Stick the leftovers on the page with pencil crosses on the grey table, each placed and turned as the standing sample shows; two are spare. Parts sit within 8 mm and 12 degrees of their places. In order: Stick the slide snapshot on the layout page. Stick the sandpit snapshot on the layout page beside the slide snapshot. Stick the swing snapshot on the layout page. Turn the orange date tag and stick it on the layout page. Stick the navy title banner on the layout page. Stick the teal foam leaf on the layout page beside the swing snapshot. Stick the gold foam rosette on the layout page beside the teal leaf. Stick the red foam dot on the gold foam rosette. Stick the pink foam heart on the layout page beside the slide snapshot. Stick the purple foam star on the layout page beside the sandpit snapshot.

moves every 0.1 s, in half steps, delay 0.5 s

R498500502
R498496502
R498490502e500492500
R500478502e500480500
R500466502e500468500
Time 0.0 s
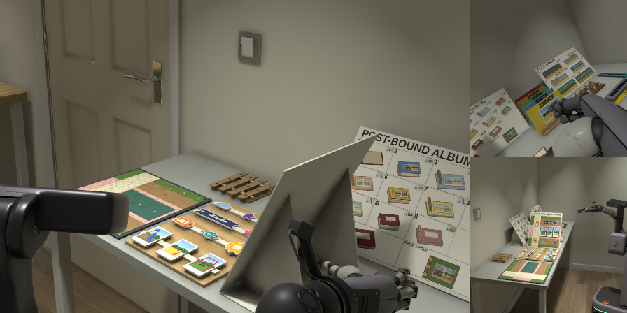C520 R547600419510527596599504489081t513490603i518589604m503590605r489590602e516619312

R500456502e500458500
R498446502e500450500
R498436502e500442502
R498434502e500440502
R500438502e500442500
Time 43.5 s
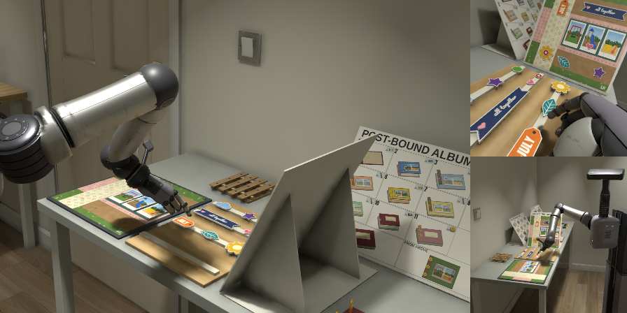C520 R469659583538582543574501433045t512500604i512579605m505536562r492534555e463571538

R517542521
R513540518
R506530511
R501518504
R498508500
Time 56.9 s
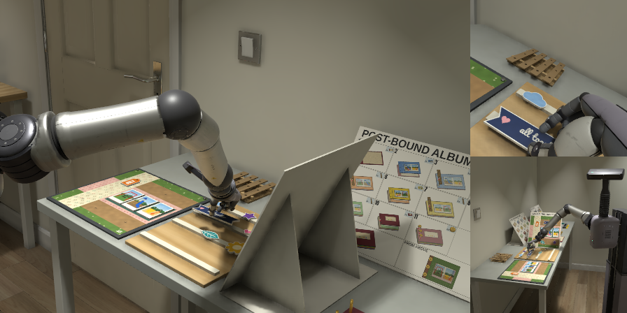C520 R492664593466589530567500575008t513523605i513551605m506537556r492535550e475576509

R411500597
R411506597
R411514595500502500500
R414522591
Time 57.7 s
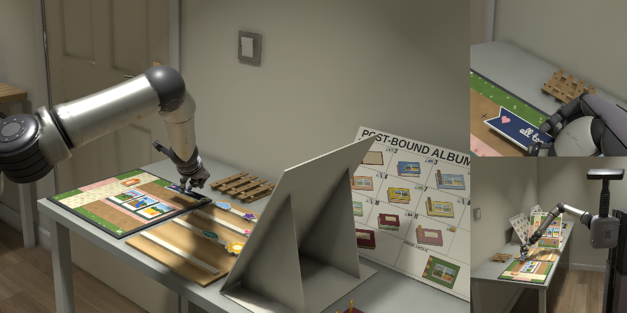C520 R468661621466589530567501574008t513523605i513551605m506537557r492535550e464571537

R486530510
R493522503
R498516500502500500500
R498516500t500506499
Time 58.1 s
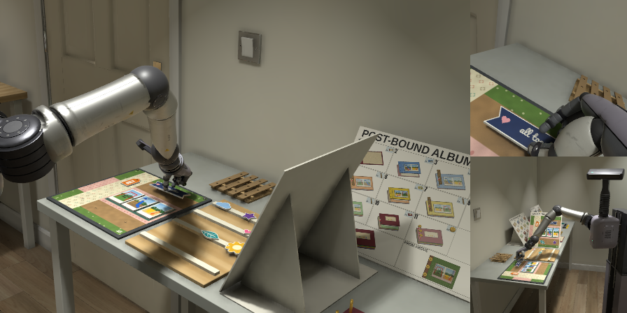C520 R457667634467589530568501573008t513523605i513551605m506537557r492535550e455575550

R498518500t501507498i501494498
Rt500508498i501493498m500500499r500500499
Rt500510498i501492498m500500498r500501498
Ri501491498
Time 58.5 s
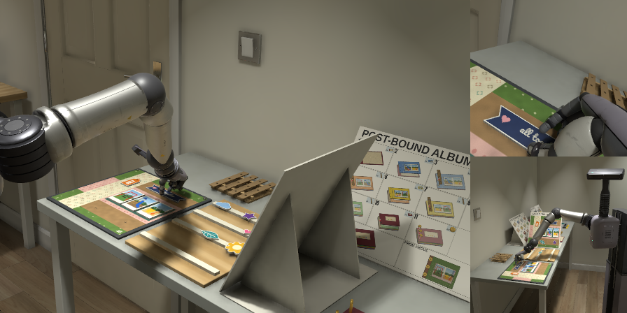C520 R456670635467589531568500573008t513523605i513551605m506537557r492535550e454579551

Rt500512497i501491497m500500498r500501498
Rm500501498
R496514499t500510497i501493497m500500499
R496508499t500503499i500501499m500500502r500499503e502504500
R496504499t499495500i499509500m500499507r500498506e502502500
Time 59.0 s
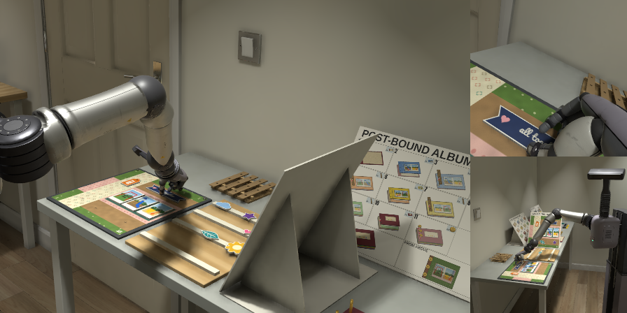C520 R456670635467589532568499573008t513523605i514551605m506537555r492536549e455580551

R498500502t499492500i499512500m500499505r500498506e502500498
R498496502t499490500i499514501m500500503r500499505
R496488499t499490500i499507500m500500504
R496476497t499492500
R498464498t500498500i500499500
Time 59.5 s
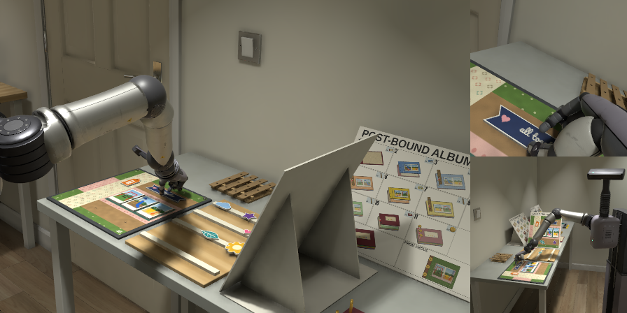C520 R456670635467589531568500573009t513523604i514552604m506537556r492535550e455580551

R498456500t500501500
R498454500
R498462500
R498474500
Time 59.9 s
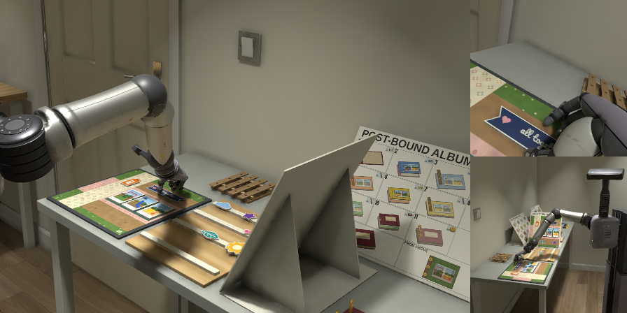C520 R456670635467589531568500573023t513514604i513564605m506536561r492534555e455579551

hold
hold
hold
hold
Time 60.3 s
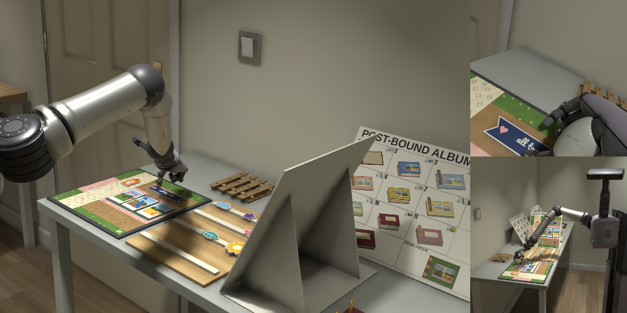C520 R456663635467589531568500573023t512514604i513563605m506536563r492534555e454574550

Rt500498501i500504501
Rt500490501i500512501
Rt500482501i500520500
Rt500478499i500521498
hold
Rt500491498
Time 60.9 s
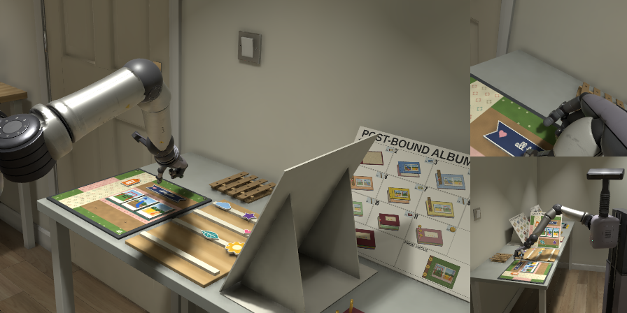C520 R456661635467589531568500573024t512514604i513564605m506536563r492534555e453571550

hold
hold
R508492479t500503501i500496501
R519486459498502498500t500509500i500490498
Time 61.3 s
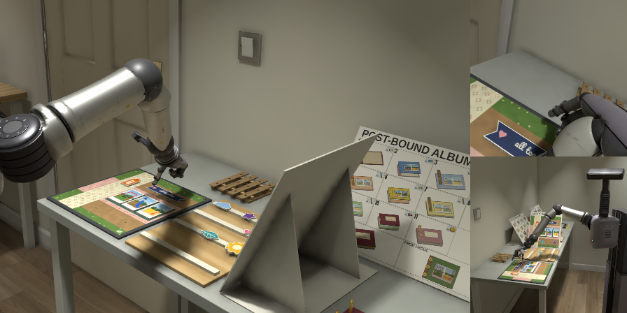C520 R456661635467589531568500573056t512493604i512587605m506536563r492534555e453571550

R536484429497502495500t500511497i500489496
R545490408495504493500t500511493i500487487
R554496393493504491500t500511487i500489488
R557502388493504491500t501511489i501490491
R557504386491504490500t501511492i501497497
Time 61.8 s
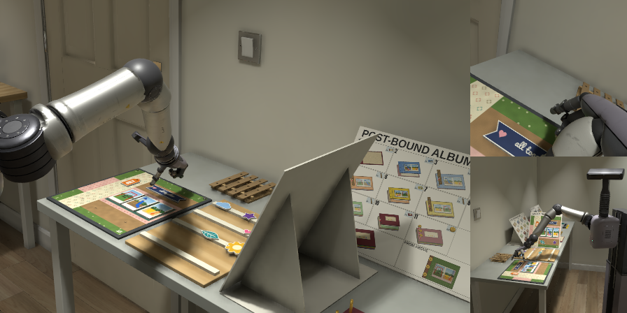C520 R456661635467589531568500573060t512490603i513588604m506536563r492534555e453571549

R557506386491504490500t500504497i500496499
R557508386491504490500t500504499
R558510384493504491500i500497500m500500499
R558512384493504491500i500499500m499500500
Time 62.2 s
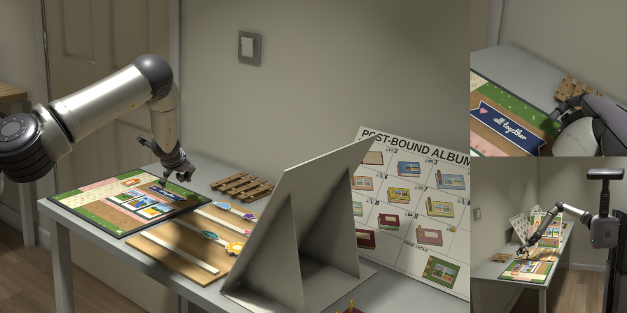C520 R465659619471591529570499572034t513506596i513569593m506536563r492534555e462565535

R557514386493506491500i500498500
R554516391493504491500i500500501
R549518401493504493500i500498500e513512419
R542520416493502495500i500501500e509514431
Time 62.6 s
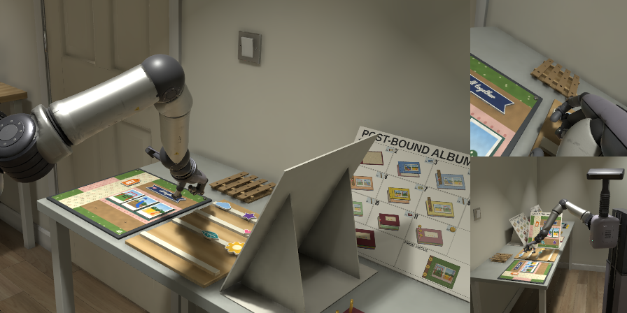C520 R475660600477594526572498570024t513513591i513564591m506536563r492534555e468563521

R533520434495502495500e507516444
R519516459m501500500e506514466
hold
hold
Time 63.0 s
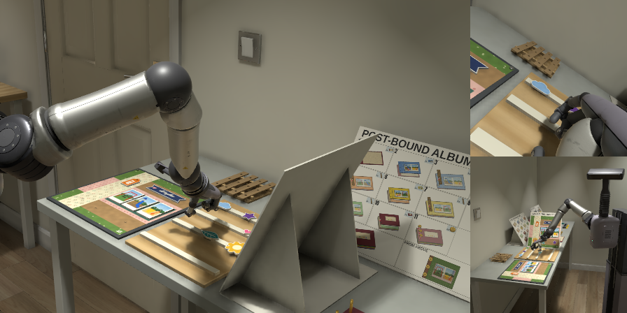C520 R485663581483596523573497568022t513515590i513563592m505536562r492534555e472564505

hold
hold
hold
R497512504
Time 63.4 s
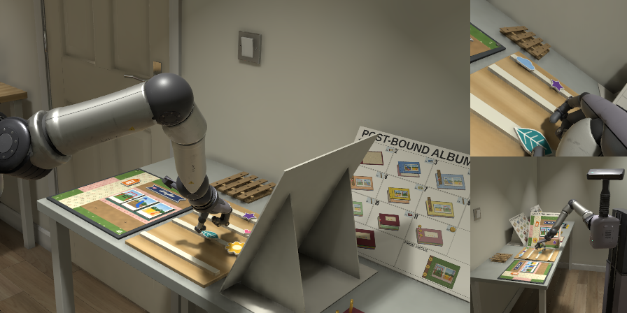C520 R491666570485597521574497567022t513515590i513564591m505536562r492534555e473567498

R493526507
R493534507
R495534505
R495526503502502500500
R496518501
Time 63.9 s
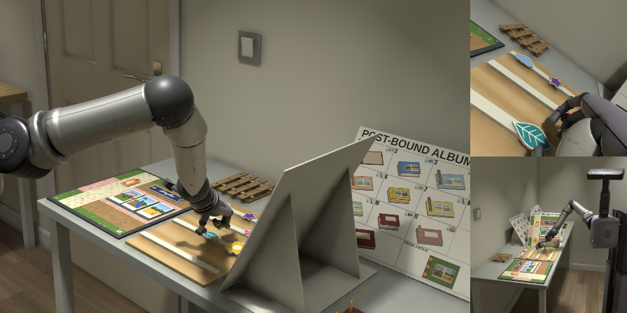C520 R491667570485597521574497567022t513515590i513564591m506536562r492534555e473567498

R498508502
R498502500500500500500
hold
Rt500503500i500496500
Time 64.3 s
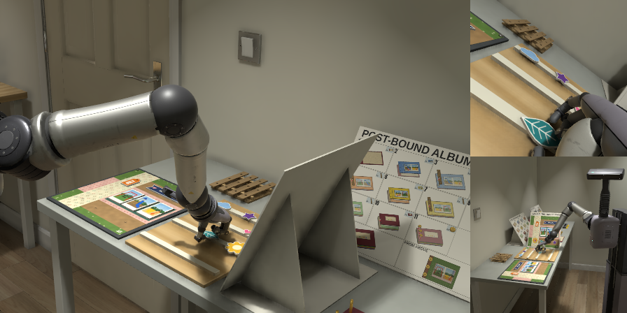C520 R490672571485597521574497567022t513515590i513564591m506536562r492534555e475573499

Rt501509500i501492500
Rt500506499i501494498m500500499r500500499
R500500502t501513497i502488495m500500497r500500498
Rt502518493i504482490r500500497
Rt502519493i504481490m500500497
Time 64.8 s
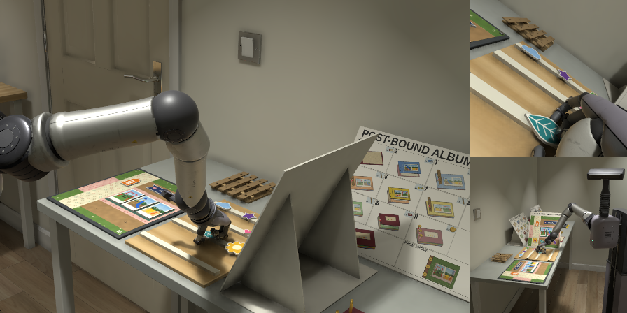C520 R490673571485597521574497567022t513515590i513564591m506536562r492534555e475574499

Rt502520492i504480489m500500497r500500498
Rt502520492i502478488r500500498
Ri501478487m500500497r500500498
Ri504479488r500500498
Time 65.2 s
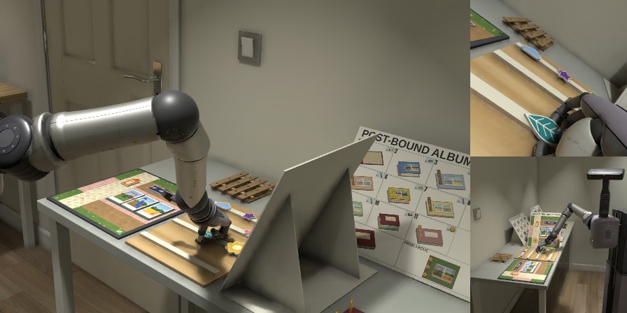C520 R490673571485597521574497567013t514522589i514559591m506536561r492534554e475574499

hold
Rt503520491i504480489m500500498r500500498
Rt502515494i502485493m500500498r500501498
Rt502516493i502485492
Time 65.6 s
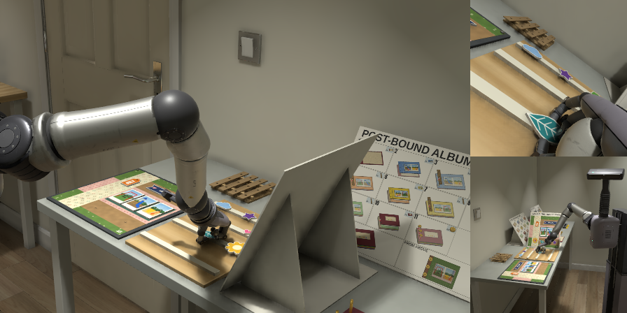C520 R489674571485597521574497567011t513524589i514558591m506536557r492534551e475574499

Rt502515493i502485492m500501498
Rt501512494i500486493r500501499
Rt501509496i499489495
R500500502t501508496i499490495r500501499
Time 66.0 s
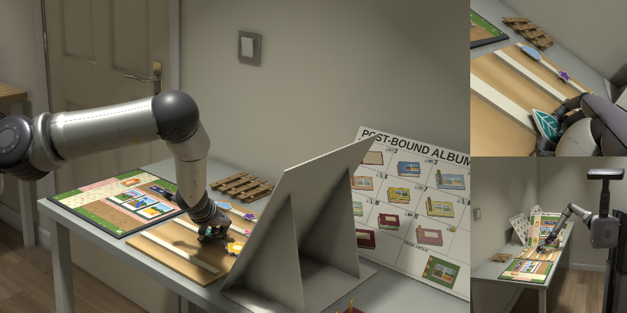C520 R490673571485597521574497567005t514527588i515553590m506537555r492534549e475574499

hold
hold
hold
R498500500
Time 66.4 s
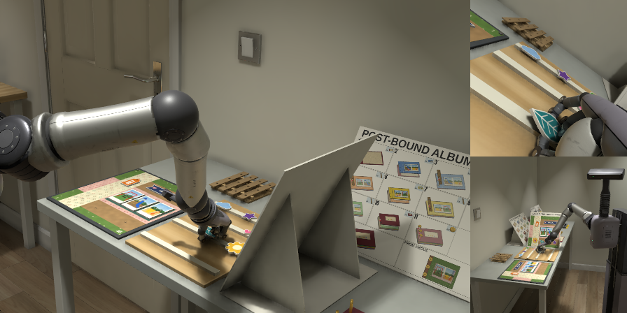C520 R490673571485596522574496567004t515528589i518553590m506538553r492535548e475574499

hold
hold
hold
Rt502507498i500493497
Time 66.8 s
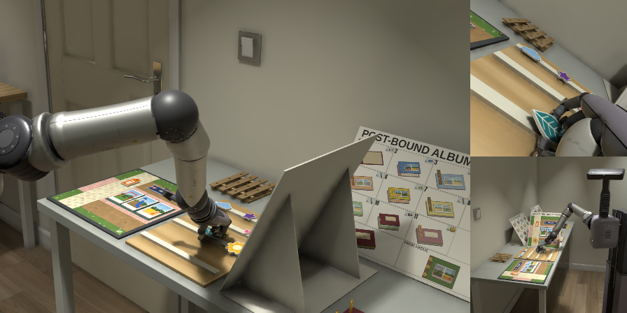C520 R490673571485597521574496567005t514528589i517552590m506538553r492536547e475573499

Rt501502499i500498499
R498502500498500498500t500499500i500501500
R498498500487500490500t500498500
R498492502477502480500i500501500
R498490502470502473500
R495488503470502473500
R496486501479500480500
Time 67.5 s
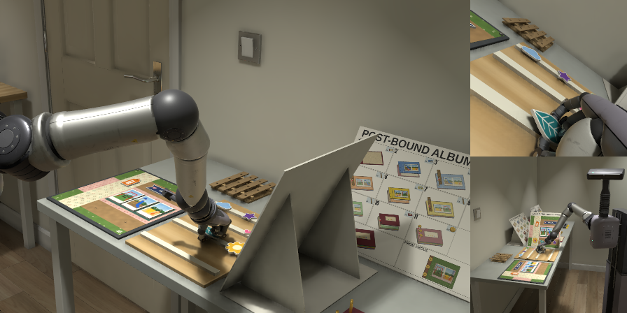C520 R490673571485597521574496567005t514528589i516553590m506538553r492536547e475573499

R496480499i500501500
R498474498
R498470500
R498476500
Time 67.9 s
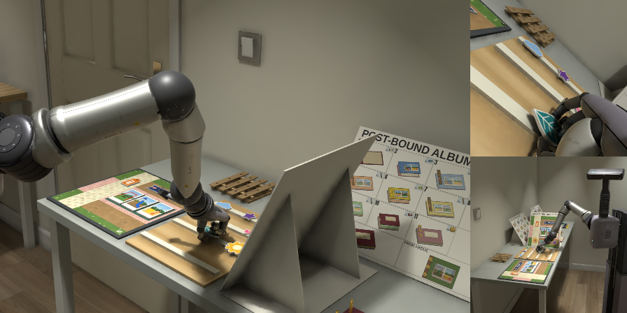C520 R490672570498600507574497567006t514527589i516553590m506538553r492536547e471565513

Ri500502501
hold
Rt499498500
Ri501500500
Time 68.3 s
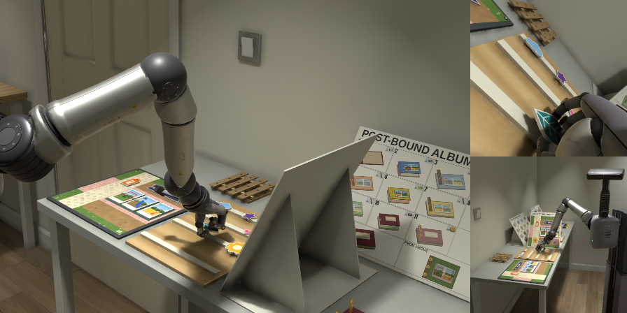C520 R490668570502600503574497567006t514527589i516553590m506538553r492536547e467560517

Ri500499499
hold
hold
Rt500501500i500499500
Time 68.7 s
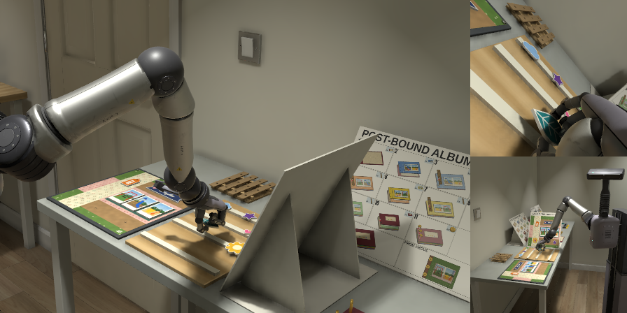C520 R490667570502600503574497567008t514526589i516555591m506538553r492536547e467558517

hold
R489494504
R476486512500502500500t501501500
R453480525500506500500
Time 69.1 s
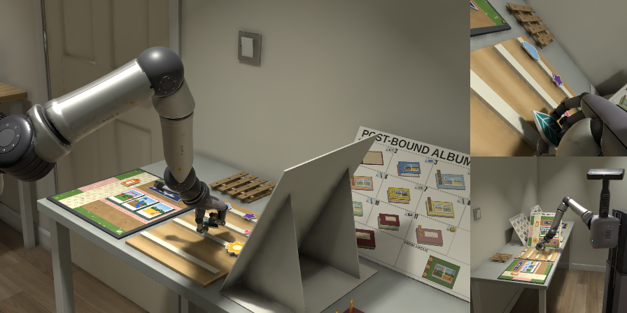C520 R490667570502600503574497567009t513525589i516554590m506538553r492536547e467558517

R434480534498510498500
R414484541498514500500e459478564
R403488545498516500500e452484573
R397492548498518500500e447490576
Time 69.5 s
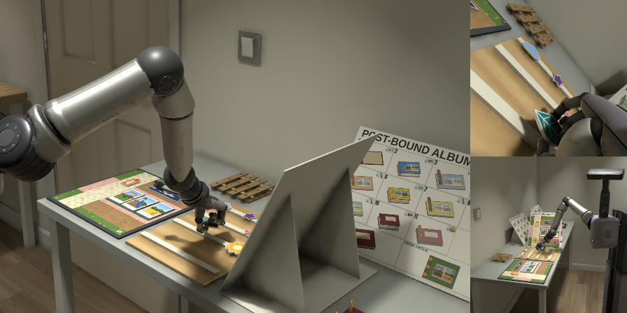C520 R489666571502600502574497567007t513526589i517553590m506538553r492536547e466558518

R395496548498518500500
R395498550498518500500
R395498550498518500500
R395500550498518500500
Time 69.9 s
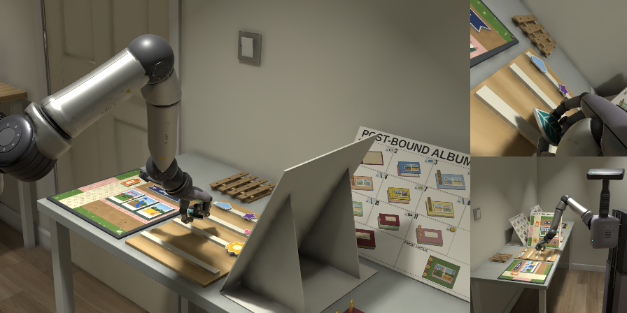C520 R477663577503600502579497562007t514526589i517553590m506538553r492536547e459554528

R395502550498518500500
R395504550500518500500e437518561
R397504550500518498500
R397506548498518498500
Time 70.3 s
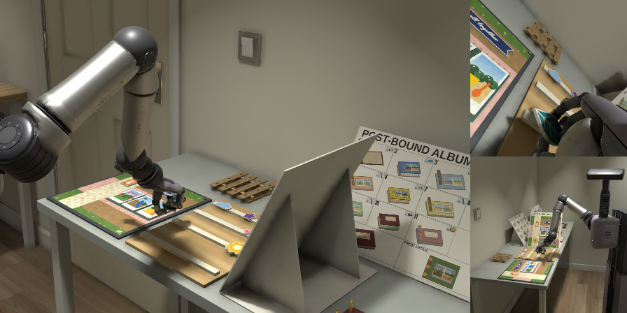C520 R460663586503600500585497553007t514526589i517553590m506538553r492536547e449553541

R395508548498518500500t500500501
R397510548498518500500
R401512549500518500500
R410516542500516500500
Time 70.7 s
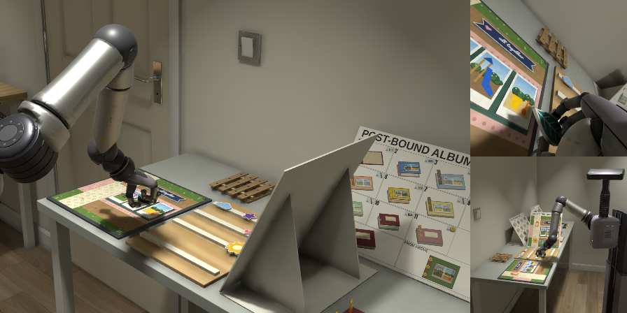C520 R442664594504600500590497543007t514526589i517553590m506538553r492536547e438555552

R421518536500514500500
R439522526t499499499
R456524519
R474526512500502500500
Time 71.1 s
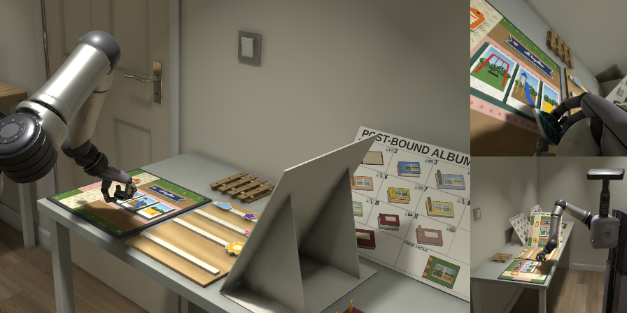C520 R426665602505600498594496534007t514526590i517553590m506538553r492536547e427561560

R487524506t500498500i500502501
R498518502t500497500i500503500
R504510501t500498500i500502500
R506504501t500494500i499504500m500499503r500499503
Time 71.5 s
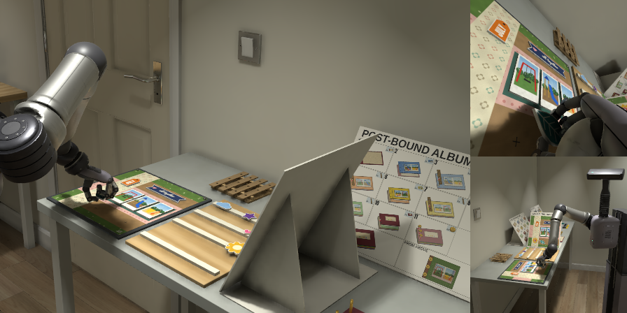C520 R414669607504600497596496528007t514526589i517553590m506538553r492536547e420568565

R508500501t500495501i498503501m500499506r500499504
R508498501t500490501i498507501m500498506r500499504
R508498501t500491501i498505501m500500505r500499505
R506498501m500500504r500499504
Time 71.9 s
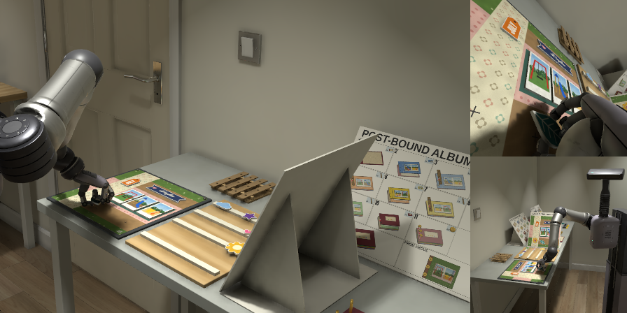C520 R413672608505600497596496527011t513523589i517555590m506538553r492536547e418571567

Rt501496500r500499504
Rm500500502
Rt501500500
Rt501501500
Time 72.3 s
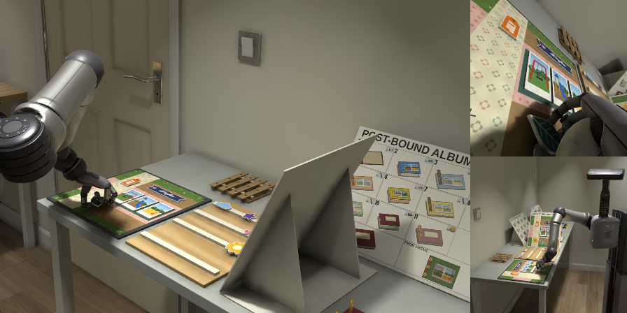C520 R415673609505600497596496527021t513515590i514561591m506536559r492535552e419571567

Rt501502500
Rt501503500
Rt501503500
hold
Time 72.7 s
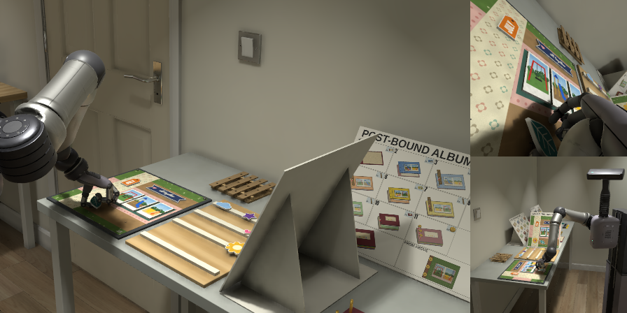C520 R415673609505600497596496527025t514511590i514562592m506536562r492534555e420571566

Rt500502500
Rt499502500
Rt498499500i499503500
R502500500t498498500
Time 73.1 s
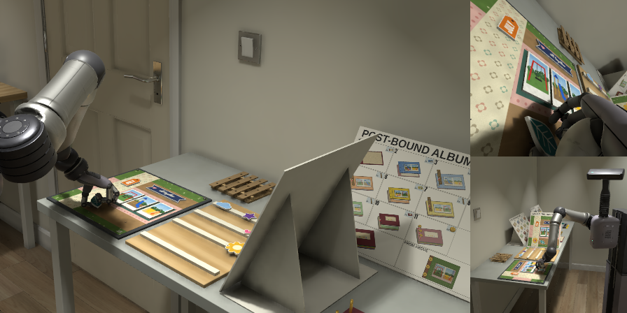C520 R415673609504600497596496527023t515514590i514562592m506536562r492534556e420571566

R504500501t498495500i499505500
R506502501t497495501
R506500501t497493501i499505500
R506500501t498494501
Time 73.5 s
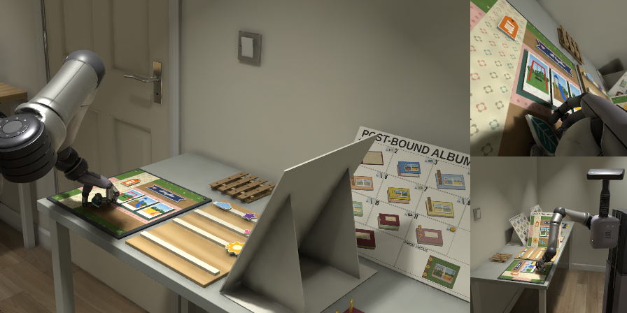C520 R415673609504600497596496527021t515516590i514563592m506536562r492534556e419571567

R506498501t499494501i500505503
R506496501t500494503
R506494501t500493505i500505505
R506492501t500495505i500503504
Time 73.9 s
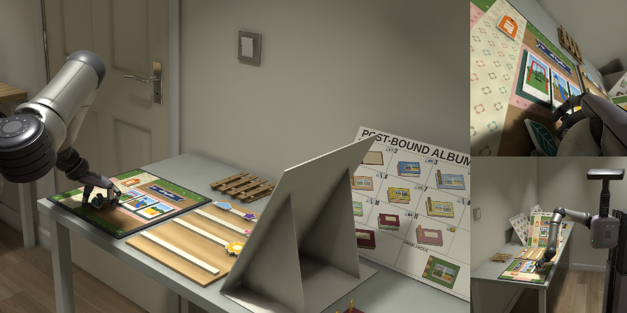C520 R416673609504600497596496527029t512510591i513568592m506536562r492534556e420571566

R506492501t500495505i500504505
R504494501t500496505
R504496501t500495505i500503504
R500498500t500498504
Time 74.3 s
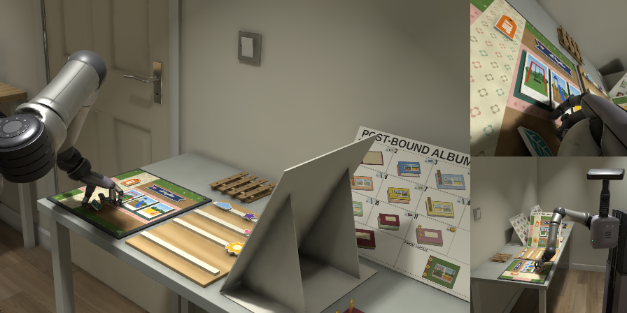C520 R417673610504600497596496527040t511503594i513573595m506536562r492534556e421571566

R498500498
R496502497
R494502497
R488504496t500500499
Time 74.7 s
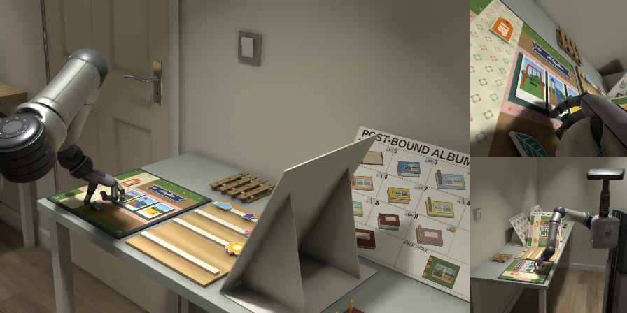C520 R418671610504600498596496527046t511499600i513578600m506536562r492534556e422570566

R483504495
R477502492
R477500492t500498499
R479492492
